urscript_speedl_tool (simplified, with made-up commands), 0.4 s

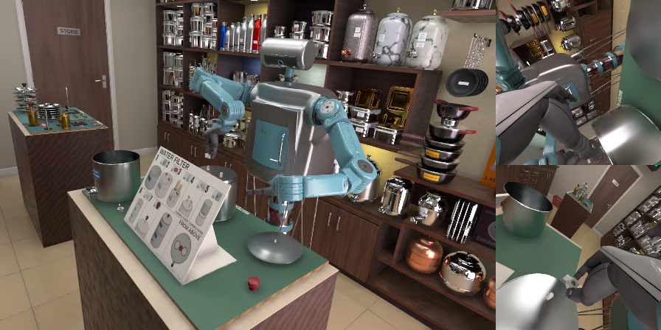R -118 398 1212, -6 100 -4, -52 0 85, 10, tips 15 29 124, 16 64 125, 6 45 64. L 77 437 1001, -71 37 60, -66 -3 -75, 71, tips 16 12 123, 15 -105 124, 6 -44 74. Base. Camera 632, 2 34 94, 100 -7 0

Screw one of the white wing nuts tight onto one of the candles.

right: speedl(in_tool([0.035, -0.055, 0.020, 0.02, 0.00, -0.19]), a=5)
right: rq_move(255)
right: set_thumb([0.001, 0.014, -0.006])
right: set_index([0.002, -0.015, -0.006])
right: set_middle([0.002, 0.000, -0.002])
left: speedl(in_tool([0.000, 0.000, 0.000, 0.00, 0.00, 0.00]), a=5)
left: rq_move(66)
left: set_thumb([0.000, 0.000, 0.000])
left: set_index([0.000, 0.000, 0.000])
left: set_middle([0.000, 0.000, 0.000])
set_base([0.000, 0.000, 0.000])
